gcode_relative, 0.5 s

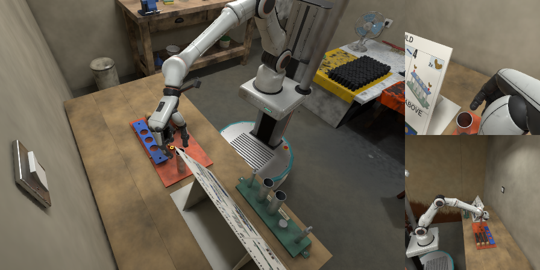R 773 82 141, -3 48 -88, 100 5 0, 31, tips 21 30 177, 21 104 179, 9 62 105, -14 57 94, -30 56 84. Base. Camera 1067 513 782, -47 -48 -74, -74 68 3

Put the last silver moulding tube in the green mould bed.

G91 G1 X-0.9 Y8.2 Z-15.6 A0.1 B0.1 C0.0 S31.6
